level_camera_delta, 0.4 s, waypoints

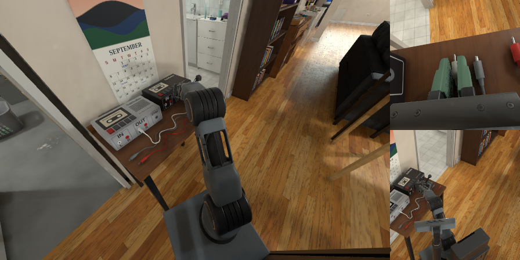R 20 466 721, 51 55 66, 79 0 -61, 11. Base. Camera 488, 0 73 68, 100 0 0

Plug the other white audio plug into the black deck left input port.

R499476499504494501490 B500500500
